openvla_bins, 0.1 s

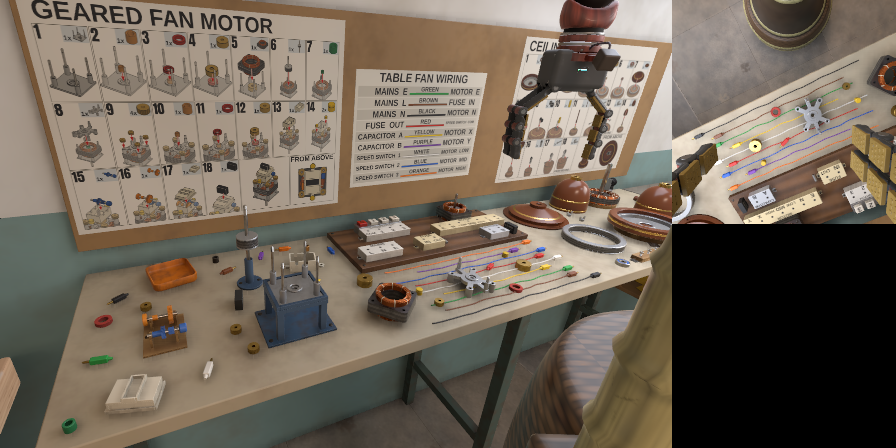R 392 -122 682, -4 91 40, -100 -2 -4, 131. Camera 459, 4 -91 -41

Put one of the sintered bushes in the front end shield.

107 131 130 130 116 123 175
